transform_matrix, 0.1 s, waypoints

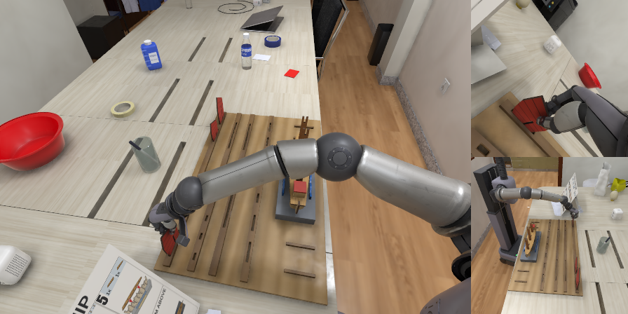R 683 11 103, 1 0 -100, 97 26 1, 3, tips 13 28 105, 20 43 106, 5 44 106, -8 34 56. Base. Camera 353 199 711, 34 -60 -73, -89 -45 -5
matrix: -0.259 0.966 0.005 0.683 0.966 0.259 0.003 0.011 0.001 0.006 -1.000 0.103; gripper: 0.003; thumb: 0.013 0.028 0.105; index: 0.020 0.043 0.106; middle: 0.005 0.044 0.106; ring: -0.008 0.034 0.056
base: 0.000 0.000 0.000

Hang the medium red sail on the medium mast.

matrix: -0.259 0.966 -0.002 0.683 0.966 0.259 0.001 0.011 0.002 -0.002 -1.000 0.103; gripper: 0.000; thumb: 0.014 0.043 0.100; index: 0.018 0.034 0.102; middle: 0.005 0.040 0.103; ring: -0.008 0.034 0.053
